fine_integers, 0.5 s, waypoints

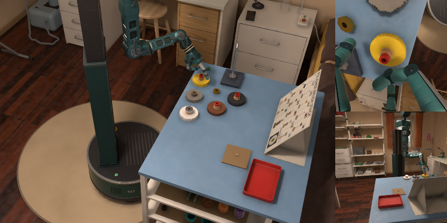R 426 16 77, 26 2 -97, -56 82 -13, 100, tips 0 -78 153, -19 -11 110, -64 37 152. Base. Camera 2 -1736 1545, 10 70 -70, 99 -14 1
42580,1633,7664,-8680,27544,-856,9978,0,-7802,15296,-1927,-1113,10989,-6433,3714,15247,0,0,0

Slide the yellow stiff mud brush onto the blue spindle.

42355,1643,7363,-8132,27328,-993,9791,0,-7499,15298,-1870,-1109,9965,-6448,3761,15239,5,0,-3
